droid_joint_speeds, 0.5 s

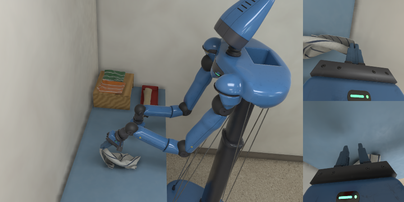R joints -17 12 91 -1 -98 -44, 508 -92 939, 8 0 -100, -87 49 -7, 30. L joints -5 17 96 -4 -68 -84, 684 173 1075, 71 0 -70, 70 0 71, 2. Torso joints 814. Base. Camera 471 1289 2245, -3 -81 -59, -100 -3 9

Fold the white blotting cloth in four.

[-0.20, 0.35, -0.68, 0.07, 0.21, 0.29, 0.68, 0.00, 0.00, 0.00, 0.00, 0.00, 0.00, 1.00, 0.000, 0.000, 0.000, 0.000]
